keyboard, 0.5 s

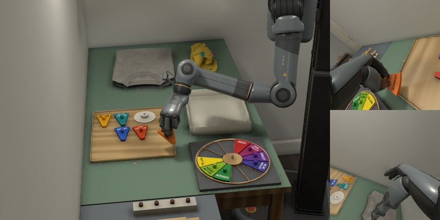R -92 701 2014, 0 100 0, -98 0 18, 96, tips 17 -13 122, 29 106 123, 6 107 125, -18 107 121. L -21 1085 1629, -4 100 -6, 47 8 88, 3, tips 17 -38 123, 24 -57 124, 6 -57 125, -13 -41 58. Base. Camera 1189, -2 52 85, 100 3 0

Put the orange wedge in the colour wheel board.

L> d135 f16 s1 q14 x3
